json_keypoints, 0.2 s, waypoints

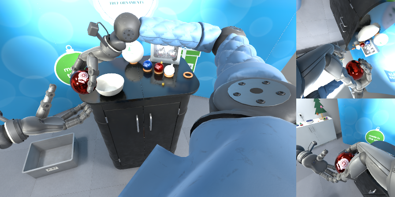R 466 -244 1179, -3 61 -79, 99 -11 -11, 71, tips 16 3 124, 28 90 125, 6 92 125, -16 85 121. L 472 -189 1150, -8 -88 46, 27 43 86, 96, tips 17 13 122, 29 -106 123, 6 -107 125, -18 -107 121. Head -54 44. Camera 82 -68 1469, 42 -58 -70, -81 -59 0
{"right": {"points": [469.2, -317.0, 1274.5, 421.0, -238.9, 1184.7, 511.0, -248.5, 1174.3], "thumb": [16.4, 3.3, 124.0], "index": [27.5, 90.2, 124.6], "middle": [5.6, 91.7, 124.7], "ring": [-16.0, 85.3, 121.0]}, "left": {"points": [481.8, -83.3, 1094.4, 487.6, -164.2, 1200.1, 455.8, -213.8, 1100.2], "thumb": [16.9, 12.6, 122.0], "index": [29.1, -106.0, 123.5], "middle": [5.6, -106.9, 124.6], "ring": [-18.0, -107.0, 121.0]}, "head": [-0.938, 0.766]}

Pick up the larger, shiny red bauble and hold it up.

{"right": {"points": [468.3, -317.0, 1274.8, 427.6, -239.6, 1184.2, 502.8, -247.7, 1175.5], "thumb": [18.7, 20.4, 124.0], "index": [26.5, 78.1, 124.7], "middle": [5.6, 85.8, 124.5], "ring": [-15.6, 85.2, 121.0]}, "left": {"points": [477.4, -87.5, 1090.5, 488.1, -165.8, 1197.9, 453.8, -218.3, 1100.3]}}
